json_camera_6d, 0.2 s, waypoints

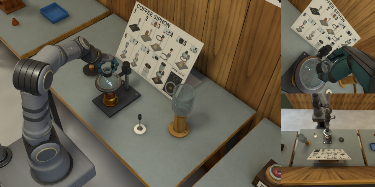R -136 -92 1360, 0 65 76, 83 -42 36, 32, tips 13 16 104, 18 61 105, 3 61 105. Base. Camera 1178, 0 -65 -76
{"arm": {"position": [-0.136, -0.092, 1.360], "rotation": [-0.555, -0.629, 0.544, 0.832, -0.422, 0.361], "gripper": 0.032, "thumb": [0.013, 0.016, 0.104], "index": [0.018, 0.061, 0.105], "middle": [0.003, 0.061, 0.105]}, "base": [0.000, 0.000, 0.000]}

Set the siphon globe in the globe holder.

{"arm": {"position": [-0.136, -0.092, 1.360], "rotation": [-0.555, -0.630, 0.543, 0.832, -0.422, 0.361], "gripper": 0.017, "thumb": [0.012, 0.021, 0.104], "index": [0.018, 0.062, 0.105], "middle": [0.004, 0.061, 0.105]}, "base": [0.000, 0.000, 0.000]}
